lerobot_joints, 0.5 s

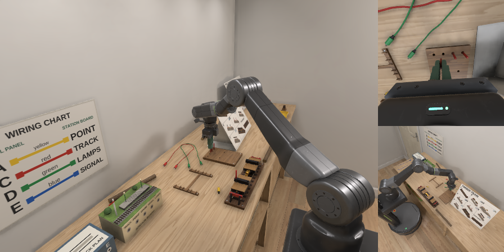R joints 30 67 42 0 71 -30, 637 -408 69, 0 0 -100, 1 -100 0, 4. Torso joints 479. Base. Camera 149 589 651, 49 -79 -38, -86 -51 -6
{"j1.pos": 30.0, "j2.pos": 66.5, "j3.pos": 41.9, "j4.pos": 0.1, "j5.pos": 71.4, "j6.pos": -30.4, "grip.pos": 4, "t1.pos": 479.4, "forward.pos": 0.0, "left.pos": 0.0, "turn_left.pos": 0.0}

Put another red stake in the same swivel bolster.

{"j1.pos": 28.1, "j2.pos": 49.8, "j3.pos": 70.3, "j4.pos": 0.1, "j5.pos": 59.9, "j6.pos": -28.6, "grip.pos": 0, "t1.pos": 479.4, "forward.pos": 0.1, "left.pos": 0.0, "turn_left.pos": 0.0}
